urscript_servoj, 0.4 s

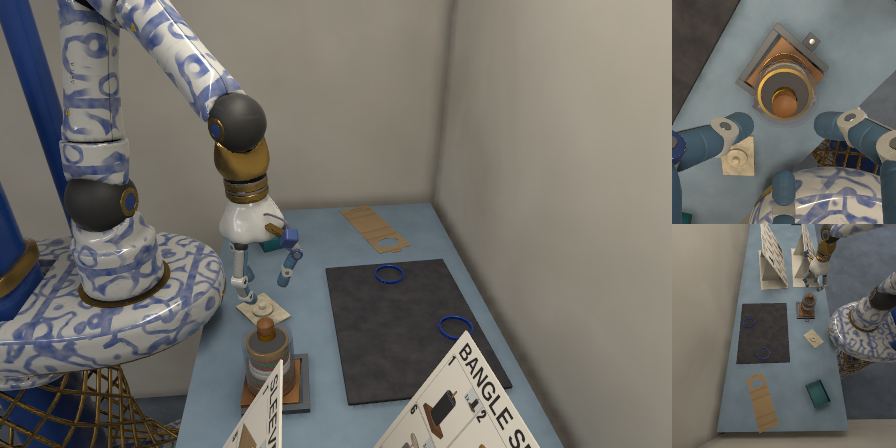R joints -73 12 -108 131 14 52 128, 324 -149 228, 3 -2 -100, -99 -14 -2, 49, tips 0 -33 146, 28 16 147, -29 16 147. Torso joints 532. Base. Camera 395 -754 673, 7 86 -50, 100 -9 -2
servoj([-1.2760, 0.2027, -1.8916, 2.2889, 0.2455, 0.8998, 2.2336])
rq_move(166)
set_thumb([0.000, -0.033, 0.146])
set_index([0.028, 0.016, 0.147])
set_middle([-0.029, 0.016, 0.147])
set_torso([0.532])
set_base([0.000, 0.000, 0.0000])

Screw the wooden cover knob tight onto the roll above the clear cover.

servoj([-1.3669, 0.3121, -2.0508, 2.2511, 0.3336, 1.0043, 2.1318])
set_thumb([0.000, -0.032, 0.146])
set_base([0.000, 0.000, -0.0001])
